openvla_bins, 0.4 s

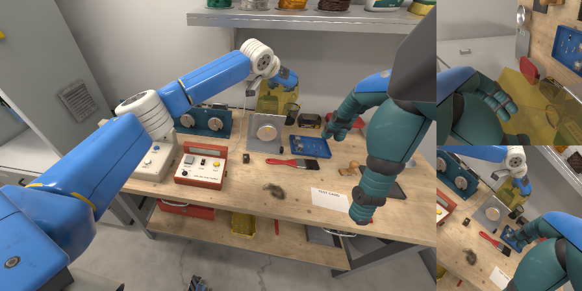R 146 21 201, 0 71 70, 24 -68 69, 96, tips 15 -12 123, 21 106 124, 4 106 125. L 227 -215 641, 14 -4 99, -98 -13 13, 29, tips 16 -24 124, 21 -69 125, 5 -68 125. Base. Camera 1493, 0 -71 -70

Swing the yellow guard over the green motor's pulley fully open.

128 128 128 128 128 128 255 128 128 128 128 128 128 128 128 128 109 162 102 128 128 128 144 128 137 129 128 120 129 128 117 128 128 128 128
